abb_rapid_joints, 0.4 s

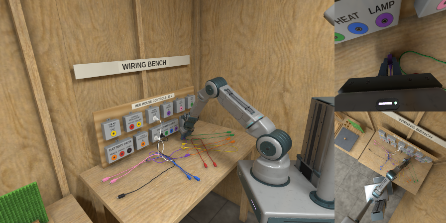R joints 45 50 -11 92 38 12 -34, 463 -533 18, 29 -38 -88, -79 -61 0, 12. Torso joints 517. Base. Camera 445 765 658, 9 -95 -31, -100 -8 -5
MoveAbsJ [45.2,50.2,-11.2,91.8,38.4,12.2,-33.5], vmax, fine, tool0;
g_MoveTo 11.7;
Set_torso [517.3];
Set_base [0.0,0.0,0.0];

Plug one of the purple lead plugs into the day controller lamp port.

MoveAbsJ [41.8,43.5,-16.4,92.6,35.9,18.5,-30.5], vmax, fine, tool0;
g_MoveTo 0.2;
Set_base [0.2,0.0,0.0];
